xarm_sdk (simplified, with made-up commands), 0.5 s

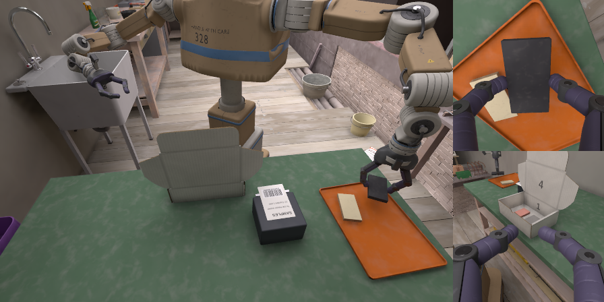R 406 -216 248, 10 96 -25, 99 -11 -1, 22, tips 0 -20 146, 0 19 147. L 264 642 68, 0 0 -100, -9 100 0, 44, tips 0 30 146, 0 -30 146. Base. Camera 855 500 615, -63 -41 -66, -50 86 -5
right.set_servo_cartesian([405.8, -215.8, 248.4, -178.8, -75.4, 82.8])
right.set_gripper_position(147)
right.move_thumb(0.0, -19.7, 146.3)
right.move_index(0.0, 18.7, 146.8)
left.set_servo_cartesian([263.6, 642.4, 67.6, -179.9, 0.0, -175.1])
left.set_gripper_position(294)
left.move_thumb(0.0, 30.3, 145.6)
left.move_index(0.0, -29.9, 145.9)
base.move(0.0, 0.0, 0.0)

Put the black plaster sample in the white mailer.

right.set_servo_cartesian([405.8, -215.5, 248.3, -178.8, -75.4, 82.8])
right.move_thumb(0.0, -20.0, 145.6)
right.move_index(0.0, 19.1, 146.9)
left.set_servo_cartesian([269.6, 610.7, 71.4, -179.9, -0.1, -173.0])
left.set_gripper_position(195)
left.move_thumb(0.0, 18.6, 142.7)
left.move_index(0.0, -14.4, 142.1)
base.move(-0.1, 0.2, 0.0)
